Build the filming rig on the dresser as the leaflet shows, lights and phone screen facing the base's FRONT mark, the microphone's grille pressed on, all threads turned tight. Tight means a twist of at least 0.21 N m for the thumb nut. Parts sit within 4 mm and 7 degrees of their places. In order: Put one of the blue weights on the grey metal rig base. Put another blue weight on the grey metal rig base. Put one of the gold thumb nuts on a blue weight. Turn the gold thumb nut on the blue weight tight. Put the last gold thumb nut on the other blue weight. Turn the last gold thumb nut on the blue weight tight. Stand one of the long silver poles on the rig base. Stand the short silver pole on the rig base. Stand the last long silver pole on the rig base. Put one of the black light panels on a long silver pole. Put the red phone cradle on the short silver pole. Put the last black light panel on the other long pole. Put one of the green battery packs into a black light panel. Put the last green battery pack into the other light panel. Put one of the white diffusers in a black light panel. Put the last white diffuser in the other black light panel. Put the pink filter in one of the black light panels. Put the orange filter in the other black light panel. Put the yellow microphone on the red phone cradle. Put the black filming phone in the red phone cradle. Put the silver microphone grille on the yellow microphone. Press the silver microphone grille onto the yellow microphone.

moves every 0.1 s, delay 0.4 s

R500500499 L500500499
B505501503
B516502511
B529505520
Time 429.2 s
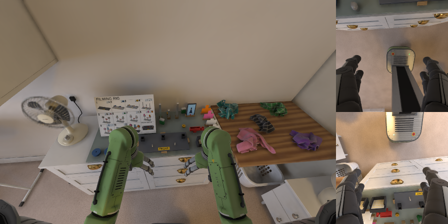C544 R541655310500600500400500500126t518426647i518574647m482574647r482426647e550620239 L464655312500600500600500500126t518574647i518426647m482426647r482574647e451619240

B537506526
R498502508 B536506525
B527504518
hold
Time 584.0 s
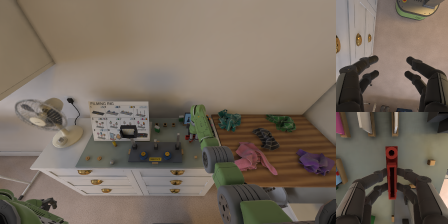C544 R544687382499600500499500400011t518487646i518514646m482514646r482487646e548617305 L364686270501600500516500401059t518538646i518463647m482463647r482537647e434646247

hold
R501498499
R501493499e500493501 L501494499e500494500
R501486499e500485501 L501486499e500486500
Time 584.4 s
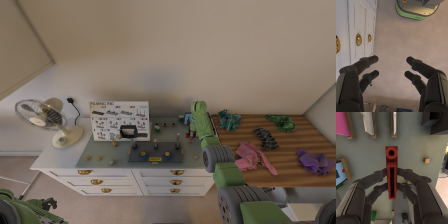C544 R544685382499600500499500400011t518487646i518514646m482514646r482487646e548616305 L364686270501600500516500401059t518538646i518463647m482463647r482537647e434646247

R501480499e500478501 L501480499e500480500
R501479498e500478501 L501479499e500479500
R501483498e500482500 L501483499e500483500
R500492498e500492501 L501491499e499492500
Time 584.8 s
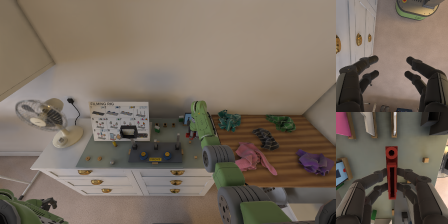C544 R544685382499600500499500400011t518487646i518514646m482514646r482487646e548616305 L364686270501600500516500401059t518538646i518463647m482463647r482537647e434646247

Re500498501 Le499499500
hold
hold
hold
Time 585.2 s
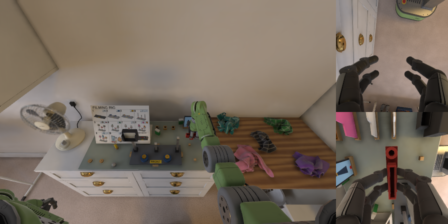C544 R544685382499600500499500400011t518487646i518514646m482514646r482487646e548616305 L364686270501600500516500401059t518538646i518463647m482463647r482537647e434646247

R490493502
R477487505
R464478504
R456472501
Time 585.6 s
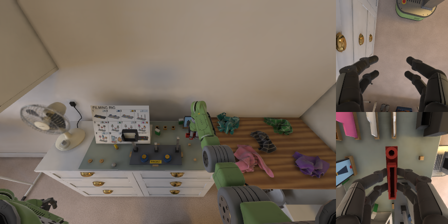C544 R544685382499600500499500400011t518487646i518514646m482514646r482487646e548616305 L364686270501600500516500401059t518538646i518463647m482463647r482537647e434646247

R452468497
R452469491
R452470486
R452472483
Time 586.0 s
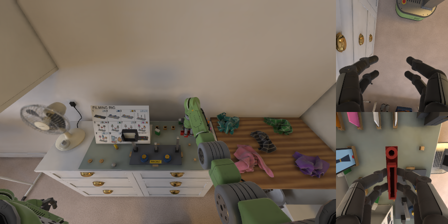C544 R529677384499600500499500400011t518487646i518514646m482514646r482487646e541611307 L364686270500600500516500401059t518538646i518463647m482463647r482537647e433646247

R452477481500500501500
R451484479
R454497479
R460510480
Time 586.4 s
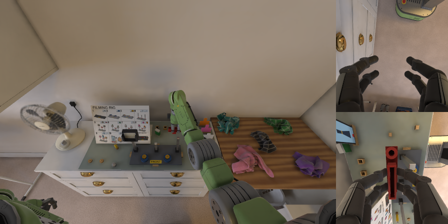C544 R508664379500600500499500400011t518487646i518514646m482514646r482487646e531608305 L364686270501600500516500401059t518538646i518463647m482463647r482537647e434646247

R472527484
R483538489
R493537494
R499527498501500501500
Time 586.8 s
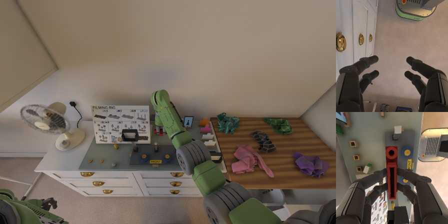C544 R486664370499600500499500400011t518487646i518514646m482514646r482487646e522608301 L364686270501600500516500401059t518538646i518463647m482463647r482537647e434646247

R502514499
hold
hold
hold
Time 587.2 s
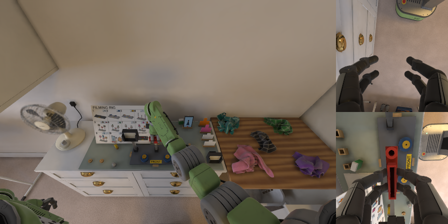C544 R482678368499600500499500400011t518487646i518514646m482514646r482487646e519613300 L364686270500600500516500401059t518538646i518463647m482463647r482537647e434646247

R501499499
hold
R501502500
R500506501
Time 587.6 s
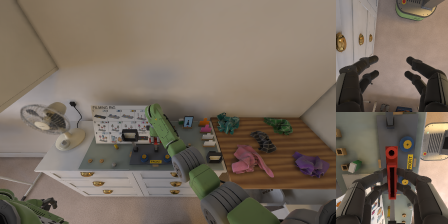C544 R483679368499600501499501400011t518487646i518514646m482514646r482487646e520614299 L364686270501600500516500401059t518538646i518463647m482463647r482537647e434646247

R500508500
R500509499
R501512499
R501513499
R501508498
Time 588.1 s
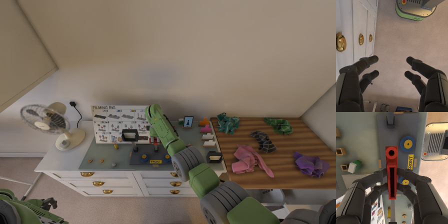C544 R482681369499600500499500400011t518487646i518514646m482514646r482487646e519614300 L364686270501600500516500401059t518538646i518463647m482463647r482537647e434646247

R501501499501499500500
hold
hold
hold
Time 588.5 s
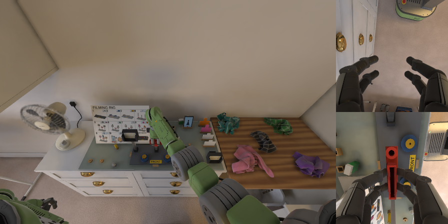C544 R482686369499600500499500400011t518487646i518514646m482514646r482487646e519615300 L364686270501600500516500401059t518538646i518463647m482463647r482537647e434646247

hold
Rt500511495i500483493m500484494r500516494
Rt500500501i500499500m500499500r500501500
Rt500499500i500501500m500501500r500499500
Rt500499500i500501500m500501500r500499500
Rt500499499i500501499m500501499r500499499
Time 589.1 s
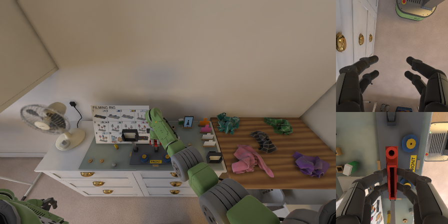C544 R482686369499600501500501400011t518487646i518514646m482514646r482487646e519615300 L364686270501600500516500401059t518538646i518463647m482463647r482537647e434646247

Rt500498499i500502499m500502499r500498499
Rt500492500i500508500m500508500r500492500
hold
Rm500505501
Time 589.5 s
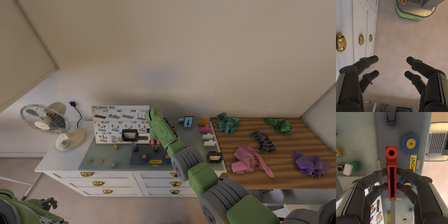C544 R482686369499600501500501400016t518484646i518516646m482516646r482484646e519615300 L364686270501600500516500401059t518538646i518463647m482463647r482537647e434646247

Ri500502500r500498500
R502493499
R501482499
R502473498500502500500t500494500i500505500m500506500r500494500
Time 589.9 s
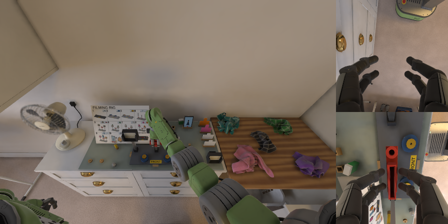C544 R482686369499600501500501400031t518477647i518524647m482523647r482477646e519615300 L364686270501600500516500401059t518538646i518463647m482463647r482537647e434646247

R505468497499504500500t500489500i500511500m500511500r500489500
R515467495500508501500t500485500i500516500m500516500r500484500
R531470491500513501500t500483500i500518500m500518500r500482500
R546478487499518502500t500482500i500519500m500519500r500481500
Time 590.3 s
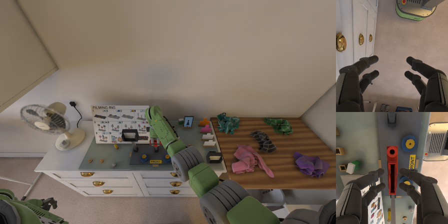C544 R483678369499600501498501400037t518473647i518526647m482526647r482474646e520614299 L364686270501600500516500401059t518538646i518463647m482463647r482537647e434646247

R555487484500522502500t500482500i500518500m500519500r500481500e531513480 Le499501500
R560495483500525502500t500486500i500514500m500515500r500485500
R561500483500526502500
R559503484500527502500t500497500
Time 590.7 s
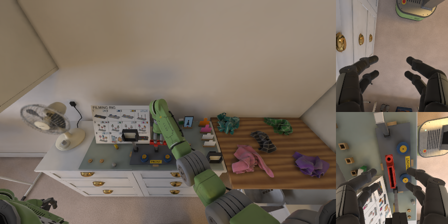C544 R494667366497600502480501402074t518455647i518545647m482544647r482456647e527617295 L364686270501600500516500401059t518538646i518463647m482463647r482537647e434646247

R559505485501528502500r500499500
R559506485501528502500 L500499499
R558507485501527502500
R557508485501527501500
